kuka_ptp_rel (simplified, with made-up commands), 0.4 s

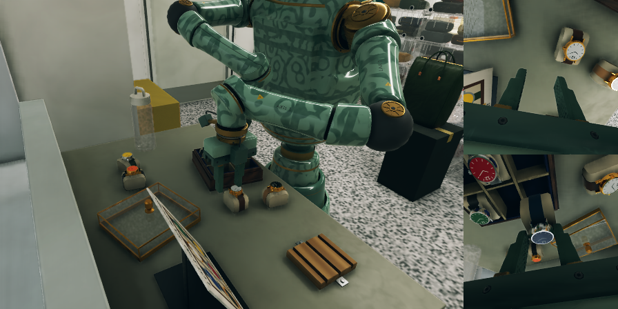R joints 99 -10 -111 104 -147 102 97, 377 79 135, 42 -7 -91, 17 99 0, 36. L joints 61 49 -64 109 105 -116 3, 452 239 113, 1 -1 -100, -100 0 -1, 41. Torso joints 313. Base. Camera 782 761 539, -47 -73 -49, -85 52 3

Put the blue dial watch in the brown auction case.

R: PTP_REL {A1 -3.85, A2 -0.10, A3 -2.26, A4 -2.21, A5 -1.79, A6 -2.53, A7 0.94}
R: GRIP(33.8)
